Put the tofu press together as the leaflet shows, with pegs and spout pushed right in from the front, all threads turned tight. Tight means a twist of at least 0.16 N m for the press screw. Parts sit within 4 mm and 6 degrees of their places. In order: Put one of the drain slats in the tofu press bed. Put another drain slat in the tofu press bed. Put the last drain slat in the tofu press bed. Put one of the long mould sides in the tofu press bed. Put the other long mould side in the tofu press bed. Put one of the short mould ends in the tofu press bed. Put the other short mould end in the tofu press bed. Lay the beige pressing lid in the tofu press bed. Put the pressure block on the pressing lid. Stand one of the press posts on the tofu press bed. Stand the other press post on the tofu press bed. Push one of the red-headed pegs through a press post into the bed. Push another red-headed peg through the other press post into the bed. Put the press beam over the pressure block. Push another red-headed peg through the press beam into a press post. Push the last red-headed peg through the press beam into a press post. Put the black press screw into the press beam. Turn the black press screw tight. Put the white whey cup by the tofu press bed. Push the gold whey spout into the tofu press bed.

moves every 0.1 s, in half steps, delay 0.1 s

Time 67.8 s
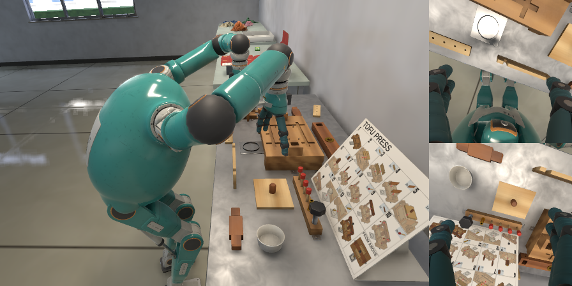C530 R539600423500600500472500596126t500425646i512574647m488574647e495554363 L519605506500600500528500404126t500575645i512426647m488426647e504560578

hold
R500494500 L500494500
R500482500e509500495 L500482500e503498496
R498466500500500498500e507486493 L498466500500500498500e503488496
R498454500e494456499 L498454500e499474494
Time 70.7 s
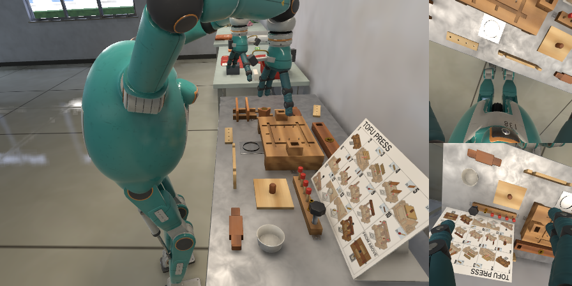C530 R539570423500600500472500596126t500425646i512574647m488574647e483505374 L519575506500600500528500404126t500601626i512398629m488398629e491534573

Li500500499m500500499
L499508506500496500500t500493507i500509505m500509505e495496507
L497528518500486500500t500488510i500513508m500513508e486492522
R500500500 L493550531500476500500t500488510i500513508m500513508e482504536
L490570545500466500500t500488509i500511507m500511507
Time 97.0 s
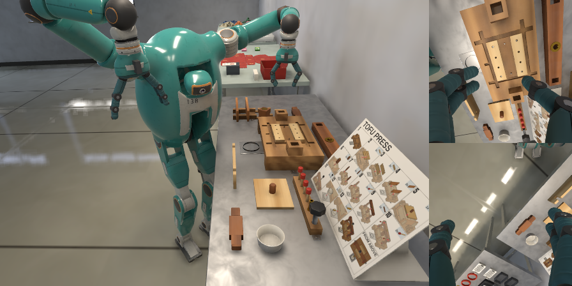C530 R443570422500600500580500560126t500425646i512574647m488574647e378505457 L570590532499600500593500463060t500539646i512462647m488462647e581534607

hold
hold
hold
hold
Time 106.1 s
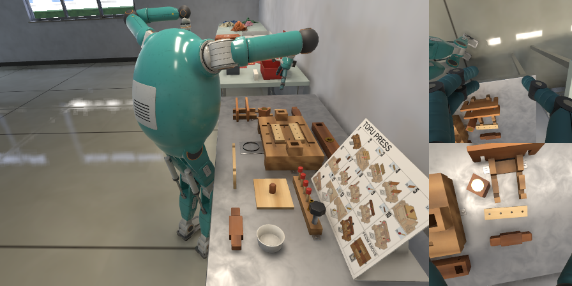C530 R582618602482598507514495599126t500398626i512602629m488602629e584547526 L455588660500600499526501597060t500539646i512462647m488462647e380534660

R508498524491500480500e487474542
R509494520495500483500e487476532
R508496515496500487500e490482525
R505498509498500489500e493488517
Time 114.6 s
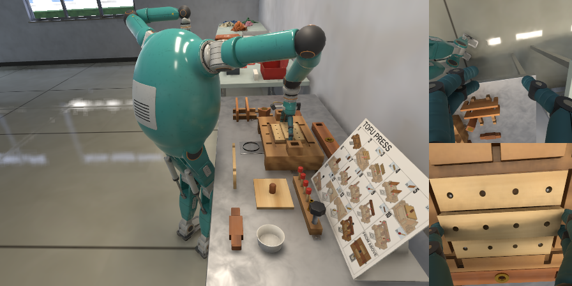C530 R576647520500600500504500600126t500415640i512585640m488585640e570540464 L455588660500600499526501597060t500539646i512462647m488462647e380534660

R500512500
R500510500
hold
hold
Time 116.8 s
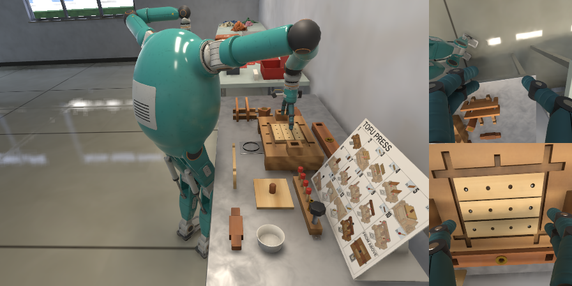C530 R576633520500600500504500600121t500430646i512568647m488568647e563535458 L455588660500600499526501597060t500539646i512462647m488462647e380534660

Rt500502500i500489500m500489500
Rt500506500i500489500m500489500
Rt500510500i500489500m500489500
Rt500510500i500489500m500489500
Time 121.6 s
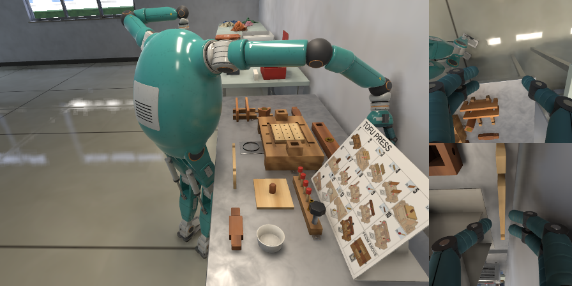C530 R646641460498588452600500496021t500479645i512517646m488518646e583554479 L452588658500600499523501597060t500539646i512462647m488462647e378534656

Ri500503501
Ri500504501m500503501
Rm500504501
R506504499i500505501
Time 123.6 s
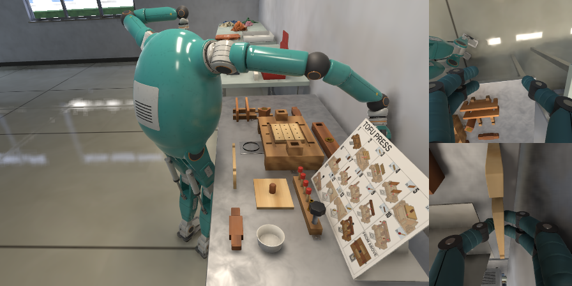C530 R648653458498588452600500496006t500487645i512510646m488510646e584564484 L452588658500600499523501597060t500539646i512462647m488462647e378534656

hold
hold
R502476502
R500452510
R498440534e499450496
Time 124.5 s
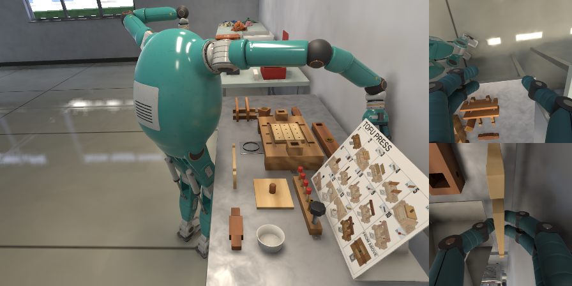C530 R646639473498588452600500496006t500487645i512510646m488510646e584551484 L452588658500600499523501597060t500539646i512462647m488462647e378534656

R468460596
R455466590500500502500
R443470586
R428478577
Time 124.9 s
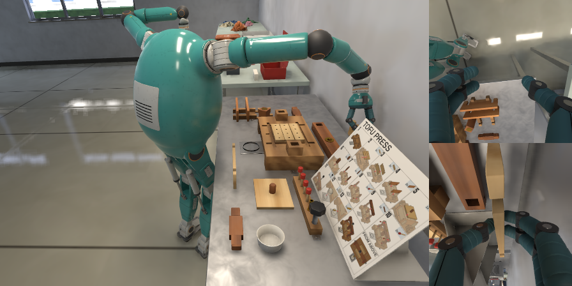C530 R638631494498588452600500496006t500487645i512510646m488510646e584544485 L452588658500600499523501597060t500539646i512462647m488462647e378534656

R419484570
R416486567e496480499
R415486563e497482504
R413486563e500488510
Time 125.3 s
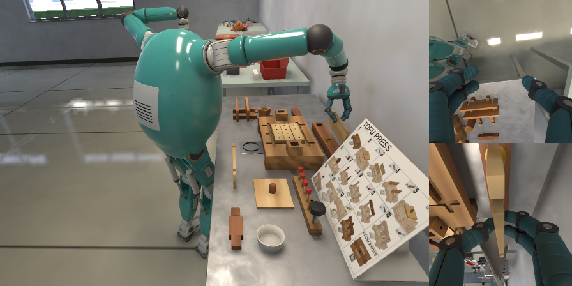C530 R621627510499588452600500497006t500487645i512510646m488510646e583540484 L452588658500600499523501597060t500539646i512462647m488462647e378534656

R415488563e503492517
R414492565499500504500e508496528
R417498561
R437508548
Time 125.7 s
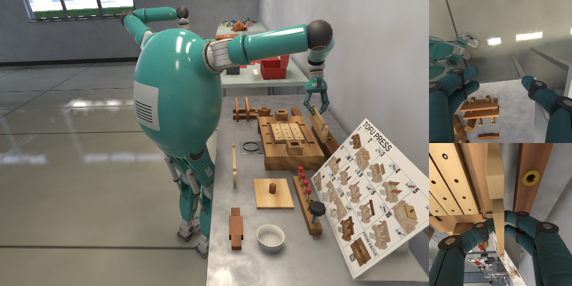C530 R602625524498588452600501497006t500487645i512510646m488510646e584539489 L452588658500600499523501597060t500539646i512462647m488462647e378534656

R458522532
R479518515
hold
hold
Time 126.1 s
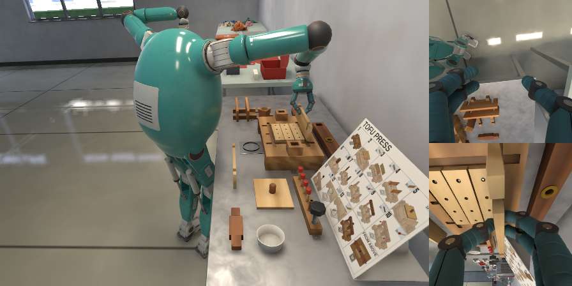C530 R594628530498588452600501497006t500487645i512510646m488510646e585541493 L452588658500600499523501597060t500539646i512462647m488462647e378534656

hold
hold
R500504502499500494500
R498510502498500488500
R496512501496498487500t500521490m500482491
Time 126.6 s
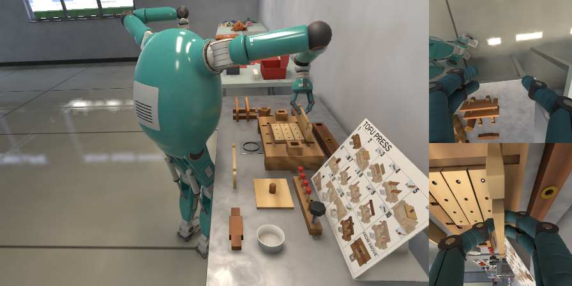C530 R594629530500588452600498496006t500487645i512510646m488510646e585541493 L452588658500600499523501597060t500539646i512462647m488462647e378534656

R496510501496498487500
R498510502498500486500
R498512502498500489500
R498512500499500494500
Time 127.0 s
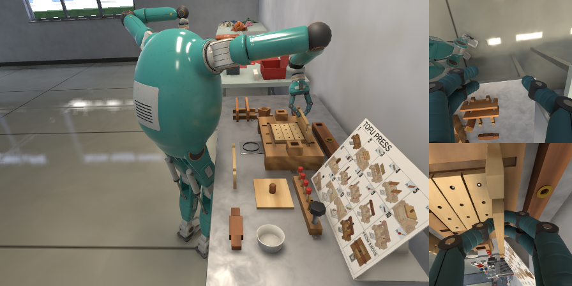C530 R594631530510586450599487497006t500487645i512510646m488510646e586542495 L452588658500600499523501597060t500539646i512462647m488462647e378534656

R498512500
R498510500500500498500
R498510500
R498510500498500498500
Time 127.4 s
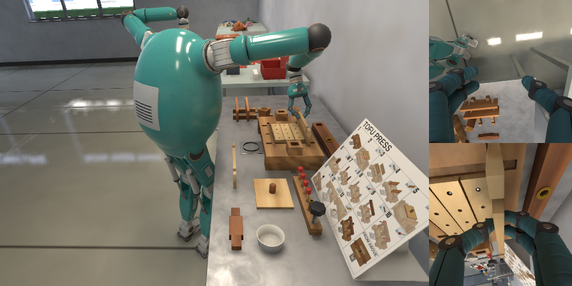C530 R593634530512586450599485497006t500487645i512510646m488510646e586543496 L452588658500600499523501597060t500539646i512462647m488462647e378534656

R498510500
R498506502500500498500
R498504502500500500500
R504506501501500506500
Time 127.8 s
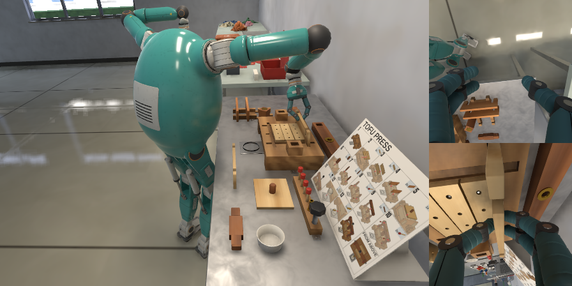C530 R593636530513586450599484497006t500487645i512510646m488510646e586544497 L452588658500600499523501597060t500539646i512462647m488462647e378534656

R508508499502500512500
R510512500502500514500
R500500500500500498500
R496502501500500490500
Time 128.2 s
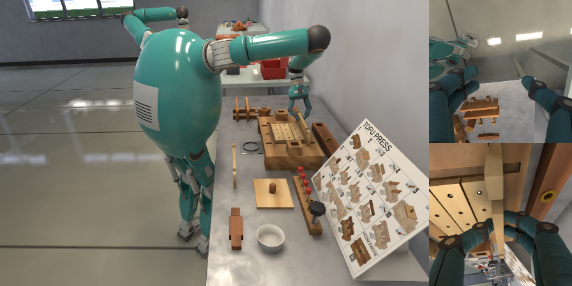C530 R594636530507586450599490497006t500486645i512509646m488509645e586544496 L452588658500600499523501597060t500539646i512462647m488462647e378534656

hold
hold
hold
hold
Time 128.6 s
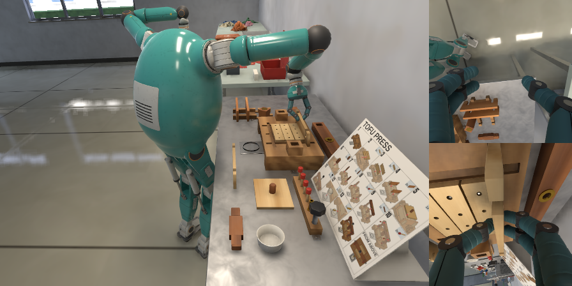C530 R593636530511586450599486497006t500486645i512509646m488509646e586544497 L452588658500600499523501597060t500539646i512462647m488462647e378534656

R500500500
R498500500
R498498500
R502496500496500501500
R504496501493500503500
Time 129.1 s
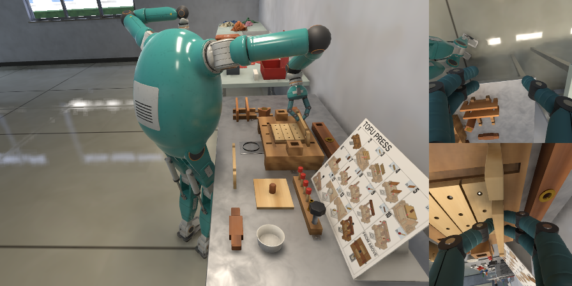C530 R593636530510586450599486497006t500486645i512509646m488509646e586544497 L452588658500600499523501597060t500539646i512462647m488462647e378534656

R500500502494500501500
R498502502497500495500
R496504499
R494504499
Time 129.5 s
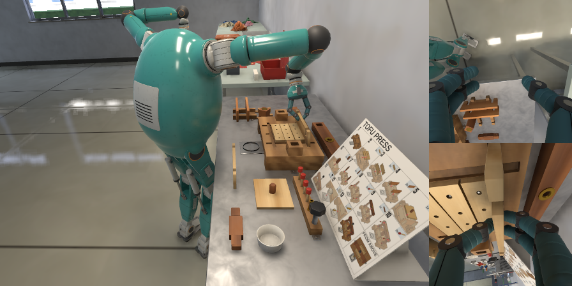C530 R593636531511584447599485498006t500486645i512509646m488509646e587545499 L452588658500600499523501597060t500539646i512462647m488462647e378534656

R500506500501500504500
R506508499500500510500
R510510500502500512500
R510514500502500514500
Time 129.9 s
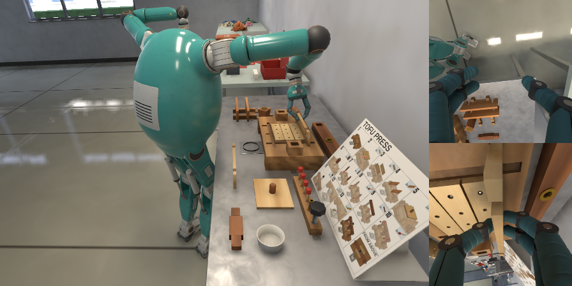C530 R593636530508585447599489498006t500486645i512509646m488509645e587545498 L452588658500600499523501597060t500539646i512462647m488462647e378534656

R500500500498500498500
hold
hold
hold
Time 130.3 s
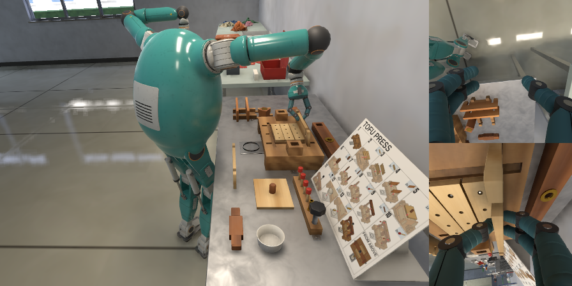C530 R593636531508584447599489498006t500486645i512509646m488509645e587545499 L453588658500600499523501597060t500539646i512462647m488462647e378534656

hold
hold
hold
R500498500
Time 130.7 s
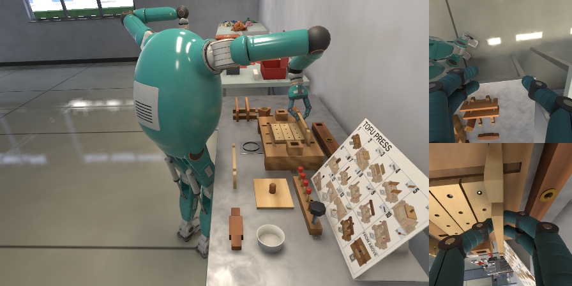C530 R593636530508585447599489498006t500486645i512509646m488509645e587545498 L452588658500600499523501597060t500539646i512462647m488462647e378534656

R500496500
R500496500500500502500
hold
R500502500498500498500
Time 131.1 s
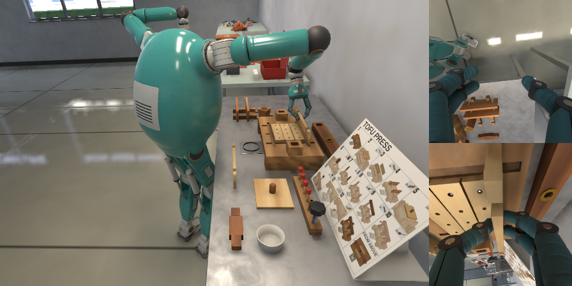C530 R593635530507585447600490498006t500486645i512509646m488509645e587545498 L452588658500600499523501597060t500539646i512462647m488462647e378534656

R498504500499500496500
R494504499
R496504499
R502506500501500506500
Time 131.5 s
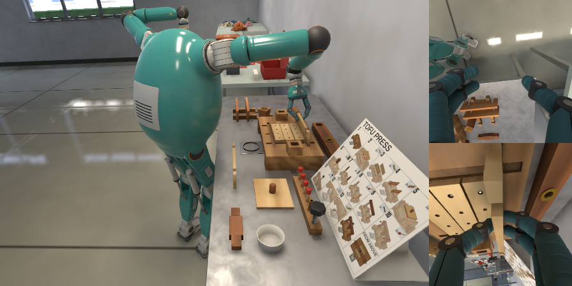C530 R593636530509584447599488498006t500486645i512509646m488509645e587545499 L452588658500600499523501597060t500539646i512462647m488462647e378534656

R508506501502500512500
R510506500502500514500
R510508500500500512500
R506506501501500508500
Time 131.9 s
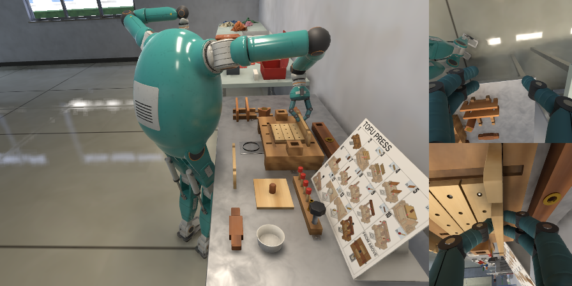C530 R594638530500585447600498497006t500486645i512509646m488509645e587547499 L452588658500600499523501597060t500539646i512462647m488462647e378534656

hold
hold
R500500500
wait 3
R500500500
hold
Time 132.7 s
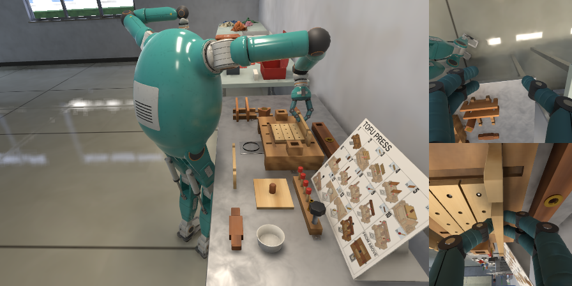C530 R595638530499585448600499497007t500486645i512510646m488509645e587547498 L452588658500600499523501597060t500539646i512462647m488462647e378534656

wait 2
Rt500518491i500485493m500486493
R500502500t500508497i500494498m500494498
Rt500499500i500501500m500501500
Rt500498500i500502500m500502500
Rt500497500i500503500m500503500
Rt500497500i500504500m500503500
Rt500495500i500507500m500507500
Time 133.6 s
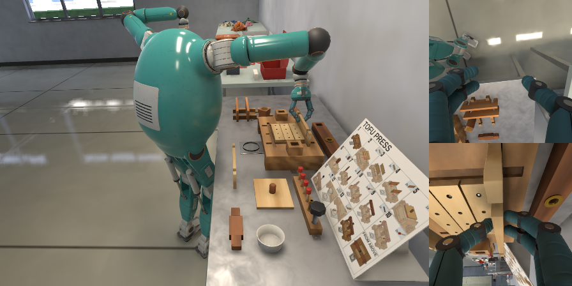C530 R595638530499585448600499497013t500482645i512513646m488513646e587547498 L452588658500600499523501597060t500539646i512462647m488462647e378534656

Rt500497500
Ri500505501m500505501
R500498500m500503501
R500484500
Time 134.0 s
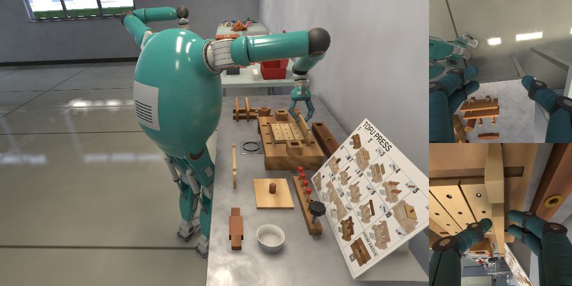C530 R595638530499585448600499497022t500479645i512519647m488519646e587547498 L452588658500600499523501597060t500539646i512462647m488462647e378534656

R500464500t500497500i500504500m500504500
R500444500
R498432500t500497500
R500440500
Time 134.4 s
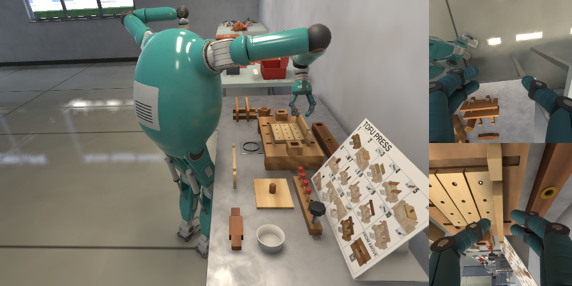C530 R594627530499585448600499497029t500477645i512523647m488522646e586542495 L452588658500600499523501597060t500539646i512462647m488462647e378534656

R500456498
R500478500
R500492500
hold
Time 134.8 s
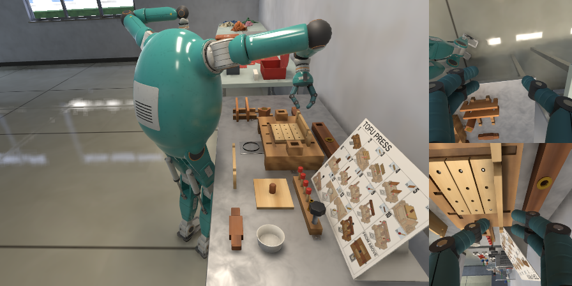C530 R594620530499585448600499497030t500476645i512523647m488523646e585540493 L452588658500600499523501597060t500539646i512462647m488462647e378534656

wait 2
B500502496
B501506489
R500500502 B501511480
B501516472
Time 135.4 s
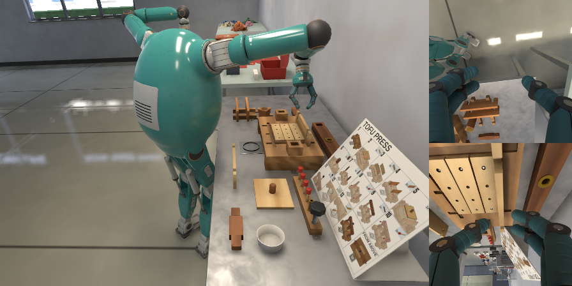C530 R593621528498585448600500495030t500476645i512523647m488523646e581540491 L454588659500600499525501597060t500539646i512462647m488462647e380534660

B502520465
B503523458
B503526452
B503529447
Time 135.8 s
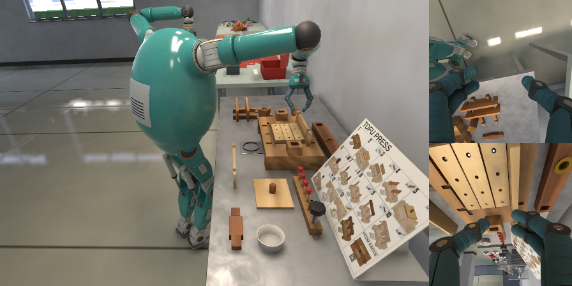C530 R584621520492585449599499483030t500476645i512523647m488523646e567540484 L461588666500600499536501593060t500539646i512462647m488462647e389534677

B504532442
B505534438
B505536435
B505536433
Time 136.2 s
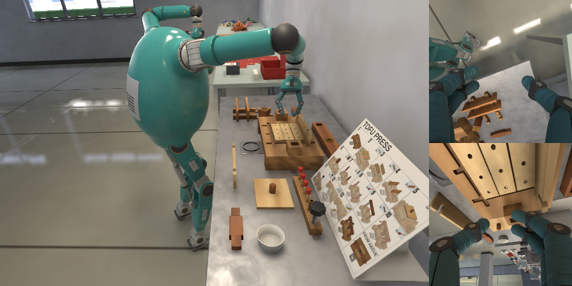C530 R569620510483585451594499466030t500476645i512523647m488523646e545540477 L474588676500600499552501585060t500539646i512462647m488462647e406534700

B505536433
B505537433
B505536434
B505535436
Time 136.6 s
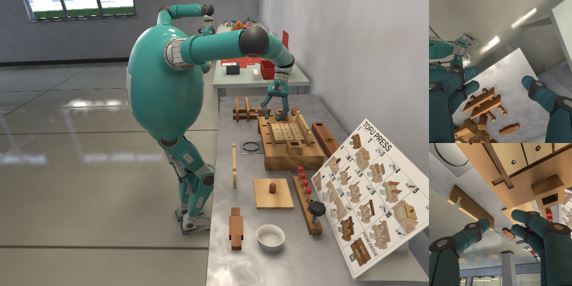C530 R550621501473585455585499447030t500476645i512523647m488523646e520540474 L491588683499600499568501573060t500539646i512462647m488462647e429534721

B504533439
B504531444
B503528449
B503524455
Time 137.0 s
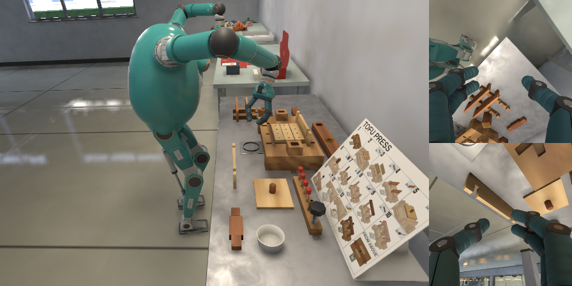C530 R531620497465585461574499433030t500476645i512523647m488523646e498540475 L507588687499600499581501559060t500539646i512462647m488462647e452534735

B502521461
B502517468
B501513476
B501509484
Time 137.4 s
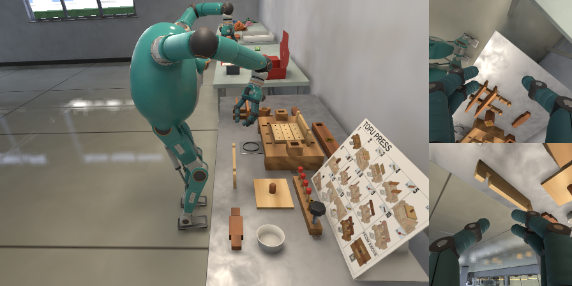C530 R520620496461585465566499425030t500476645i512523647m488523646e485540478 L517588687499600499587501550060t500539646i512462647m488462647e466534740

B500505492
hold
hold
hold
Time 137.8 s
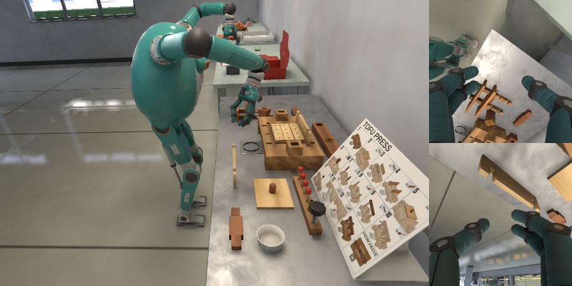C530 R518620496460585466564499423030t500476645i512523647m488523646e483540478 L519588687499600499588501548060t500539646i512462647m488462647e468534741

hold
hold
R497506491509490497500
R495514481517480495500
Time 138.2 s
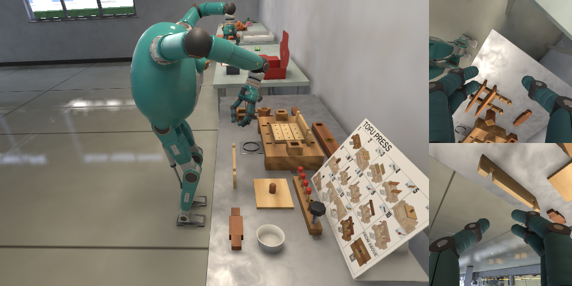C530 R518621496461586466565500424030t500476645i512523647m488523646e482539478 L519588687499600499588501548060t500539646i512462647m488462647e468534741

R490522472526470492500
R489528466530462491500
R490530462533456487500
R490530462533454485500
